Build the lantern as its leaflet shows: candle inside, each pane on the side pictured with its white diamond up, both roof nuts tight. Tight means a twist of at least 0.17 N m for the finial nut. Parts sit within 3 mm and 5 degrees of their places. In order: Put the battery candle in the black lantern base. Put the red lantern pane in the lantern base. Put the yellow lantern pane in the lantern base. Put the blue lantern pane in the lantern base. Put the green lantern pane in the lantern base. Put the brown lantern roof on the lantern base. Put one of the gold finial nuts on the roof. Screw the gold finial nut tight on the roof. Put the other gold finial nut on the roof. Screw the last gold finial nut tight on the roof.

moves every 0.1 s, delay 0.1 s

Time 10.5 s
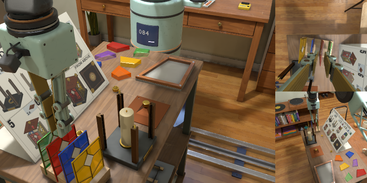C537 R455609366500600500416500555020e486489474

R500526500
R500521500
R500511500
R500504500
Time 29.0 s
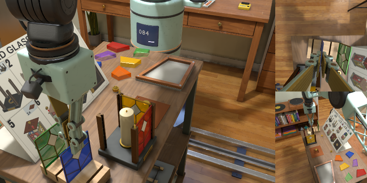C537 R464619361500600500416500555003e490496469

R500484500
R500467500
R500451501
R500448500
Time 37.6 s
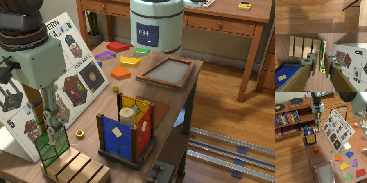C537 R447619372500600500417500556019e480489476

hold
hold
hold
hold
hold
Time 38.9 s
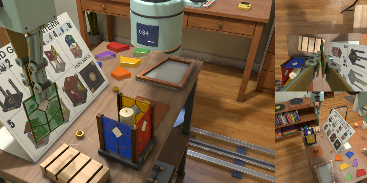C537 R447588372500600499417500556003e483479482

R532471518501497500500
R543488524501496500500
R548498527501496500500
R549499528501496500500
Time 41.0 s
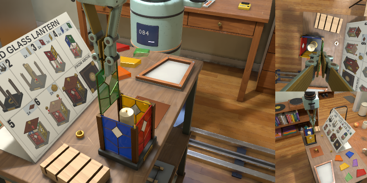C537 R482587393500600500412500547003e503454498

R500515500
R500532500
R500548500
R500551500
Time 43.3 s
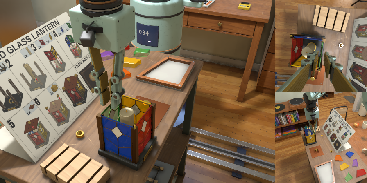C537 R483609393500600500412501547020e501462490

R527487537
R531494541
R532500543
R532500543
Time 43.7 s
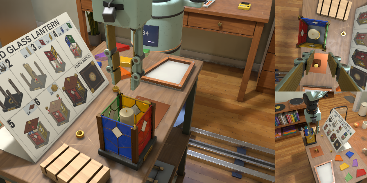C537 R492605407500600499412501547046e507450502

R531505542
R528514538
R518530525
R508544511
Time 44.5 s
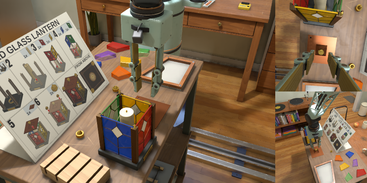C537 R507629427500600501412500547046e514450500

R500513500
hold
hold
hold
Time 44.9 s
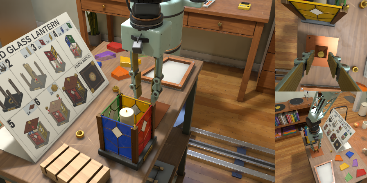C537 R507634427500600500412500547046e514454496

R500510500
R500519500
R500521500
R500513500
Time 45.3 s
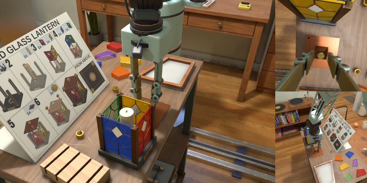C537 R507639427500600500412500547046e513456494

R500506500
hold
hold
R500499500500500500460
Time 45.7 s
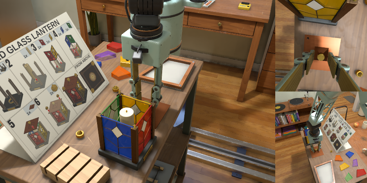C537 R507641427500600500412500547046e513459492

R500500500500500500460
R500500500500500500460
hold
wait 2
R500500500500500500460
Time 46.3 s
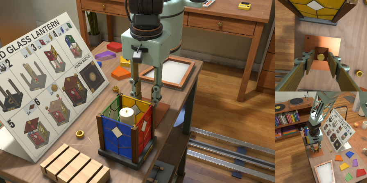C537 R507641427500600500412500547041e513458492

hold
hold
hold
hold
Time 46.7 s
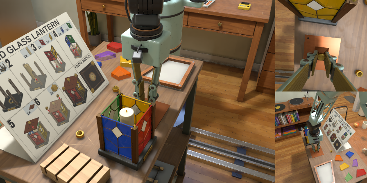C537 R507641427500600500412500547022e513458492

hold
R500486500
R500470500
R500455501
R500449499
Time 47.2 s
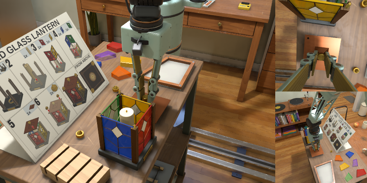C537 R507636427500600500412500547022e513455495

R500446500
R500445500
R500447500
R499449497
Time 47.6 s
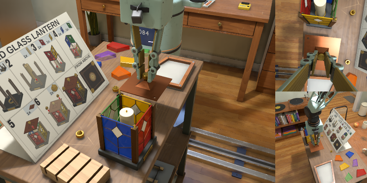C537 R507611427500600499412501547022e515443508

R495458485
R490471470
R485486458501501500500
R482497451
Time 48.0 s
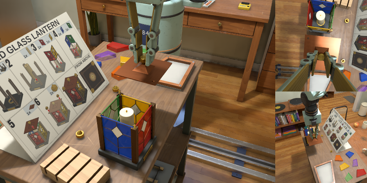C537 R505595419501600501412500547022e515439514

R481501448
R482502448498501501500
R483502450
R484505455497501501500
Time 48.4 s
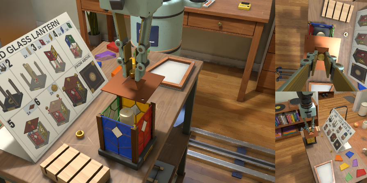C537 R497595399501600502413499548022e510451500

R488512469
R494517484
R498515494
R499508498
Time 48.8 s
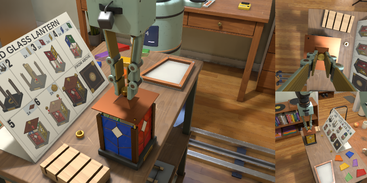C537 R493600387500600501413500549022e508461491

hold
hold
hold
R501502500
R501504500
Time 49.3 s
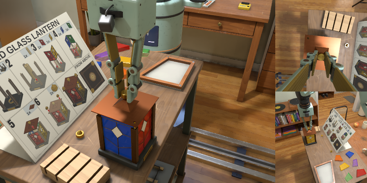C537 R493601387500600500413500549022e508461490

R501506500
R500506500
R500507500
R500506500
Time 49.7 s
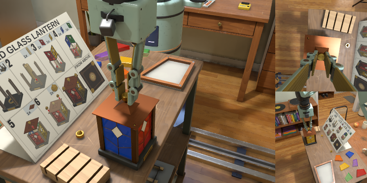C537 R494603387500600500413500549022e508462490

R500503500
hold
R500500500
hold
R500501500500500500522
hold
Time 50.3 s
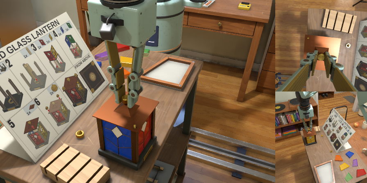C537 R494605387500600500413500549022e508462489

hold
hold
hold
hold
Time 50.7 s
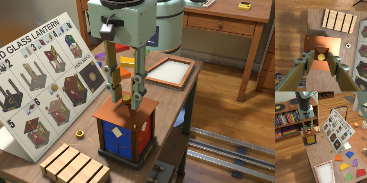C537 R494605387500600500413500549044e508463489

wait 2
R500486500500493500500
R497473501500485500500
R482470507500477500500
R465481511500472500500
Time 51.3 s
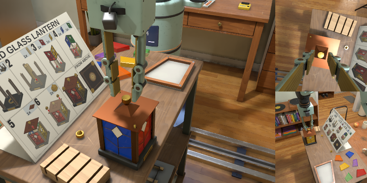C537 R493598387500600499407500536044e508460491

R454491515501471499500
R451496517501473499500
R450501516501474500500
R450503515500473501500
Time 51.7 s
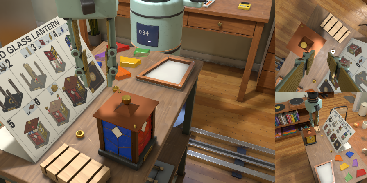C537 R476594393501600500400501500044e499457496

R457513514500471501500
R466527511500469501500
R481543506501470501500
R493550502500472502500
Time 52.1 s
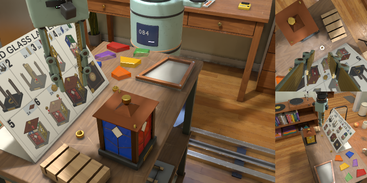C537 R457602398502600500411501454044e488458497

R500553500500474502500
R502553500499474502500
R501552500499474501500
R501548500499476501500
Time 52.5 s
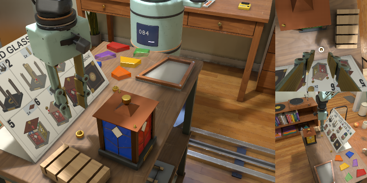C537 R456624399501600501436501423044e485468489

R501538500499482500500
R501526500499488500500
R500511500499494501500
R501503500499498501500
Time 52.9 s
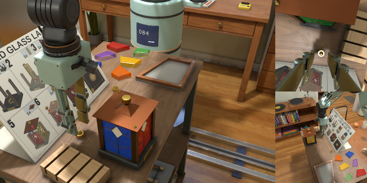C537 R456638399500600501457501410044e483476483

R501500500
hold
R500502500
R500510500
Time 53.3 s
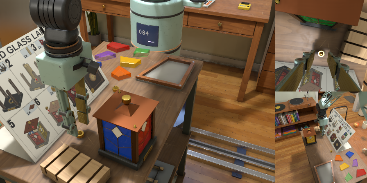C537 R456639399500600500457500410044e484476483

R500519499
R500520499
R500514500
R500506500
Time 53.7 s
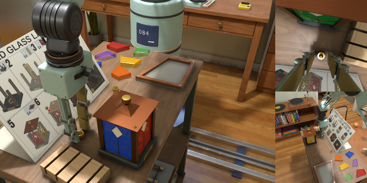C537 R456645399500600500457500410044e483480481

hold
hold
R500499500500500500460
R500500500500500500460
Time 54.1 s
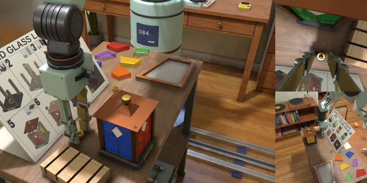C537 R456646399500600500457500410044e483481480

R500500500500500500460
R500500500500500500466
R500500500
hold
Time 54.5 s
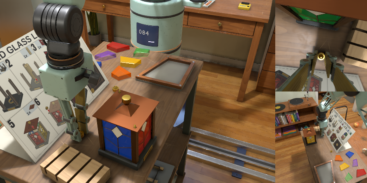C537 R456646398500600500457500410024e483481480

hold
hold
R500486500500492500500
R500470500500485500500
R500454501500479500500
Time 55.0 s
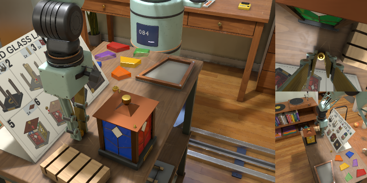C537 R456643398500600500464500407023e483480481

R500449500501475500500
R500447500501473499500
R500446500501473499500
R500447500501473499500
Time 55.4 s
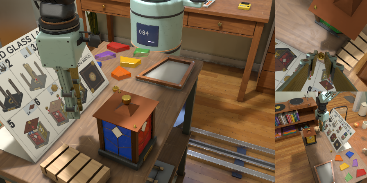C537 R456621399500600499500499400023e486468489

R502447500502472500500
R508451501502470500500
R518457503501469500500
R534474506501470500500
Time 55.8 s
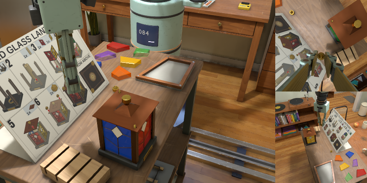C537 R458602399500600499536500407023e489459497

R547489509501471500500
R553500509501472500500
R551501509501473500500
R540507507501475499500
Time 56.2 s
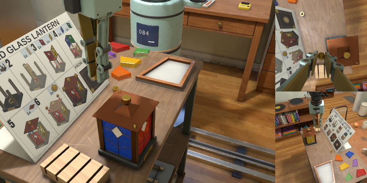C537 R478596403499600499575501434023e499451502

R527516505501478498500
R513523502501482498500
R505523501501486498500
R500517500500492499500
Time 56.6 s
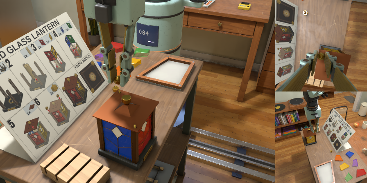C537 R488602404499600500592501460023e506451501

R499509500
hold
hold
R500500500
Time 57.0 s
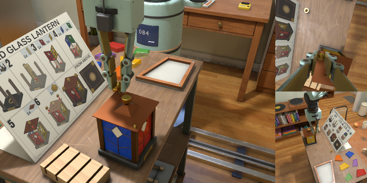C537 R488606404500600500593500464023e505453499

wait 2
R500502500
R500505500
R500507500
R500507500
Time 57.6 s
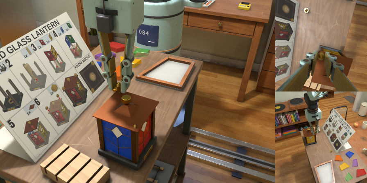C537 R488607404500600500593500464023e505453498

R500505500
hold
hold
R500502500500517500500
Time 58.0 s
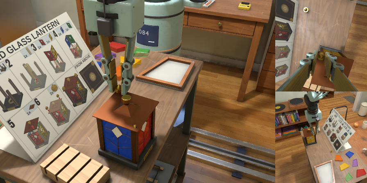C537 R488609404500600500593500464023e505454498

R500502500500534500500
R500502500500542500500
R500502500500543500500
R500502500500543500500
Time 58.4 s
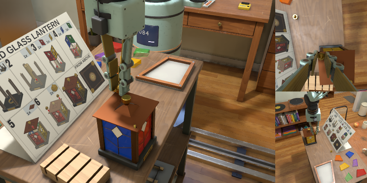C537 R488609404500600500572500431023e505454498

R500502500500543500500
R500502500500543500500
R500502500500543500500
R500502500500543500500
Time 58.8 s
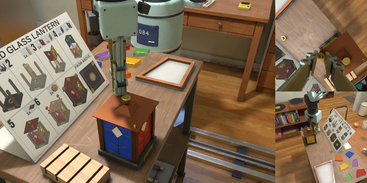C537 R488609404500600500518500402023e505454498

R500502500500543500500
R500502500500543500500
R500502500500543500500
R500502500500543500500
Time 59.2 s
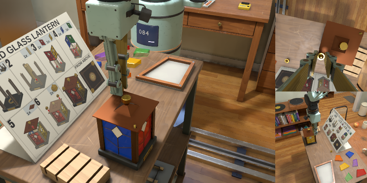C537 R488609404500600500457500410023e504454498

R500502500500543500500
R500502500500543500500
R500502500500543500500
R500502500500543500500
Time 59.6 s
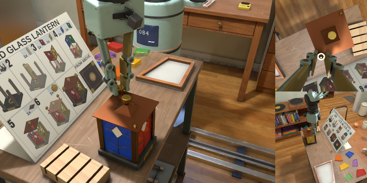C537 R488609405500600500412500452023e504454498

R500502500500543500500
R500502500500543500500
R500502500500543500500
R500502500500543500500
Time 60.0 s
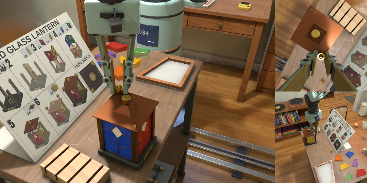C537 R488609405500600500401501512023e504454498

R500501500500543500500
R500501500500543500500
R500501500500543500500
R500501500500542500500
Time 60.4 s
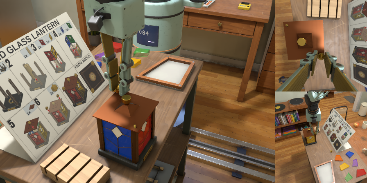C537 R488609405500600500427501568023e504454498

R499501500500542500500
R499501500500542500500
R499501500500542500500
R500501500500542500500
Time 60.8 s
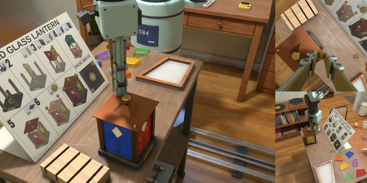C537 R488609405500600499481501598023e505453498

R500501500500542500500
R499501500500542500500
R499501500500543500500
R499501500500543500500
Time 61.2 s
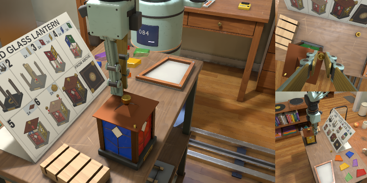C537 R488609404500600500541500591023e505454498

R500501500500542500500
R499501500500542500500
R499501500500542500500
R499501500500542500500
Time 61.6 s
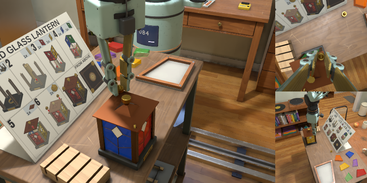C537 R488609404500600500583500556023e505454498

R500501500500537500510
R500501500500522500509
hold
R499501500
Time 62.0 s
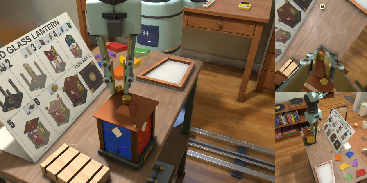C537 R488609404500600500600500502026e505454498

R500500500500494500500
R500500500500479500500
R500500500500465500500
R500500500500458500500
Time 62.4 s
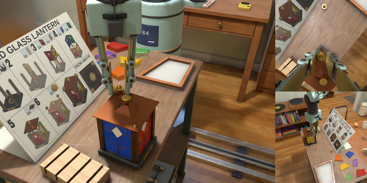C537 R488609404500600500599500514033e505454498

R500500500500457500500
R500500500500457500500
R500500500500458500500
R500500500500458500500
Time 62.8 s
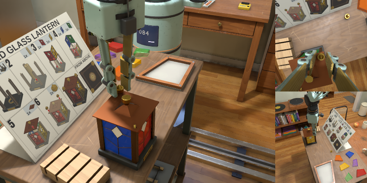C537 R488609404500600500572500569033e505454498

R500500500500458500500
R500500500500458500500
R500500500501458500500
R500500500501458500500
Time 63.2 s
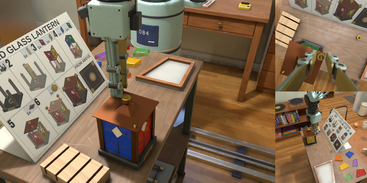C537 R488609404500600499519501598033e505454498

R500500500500458500500
R500500500500458500500
R500500500500458500500
R500501500500458500500
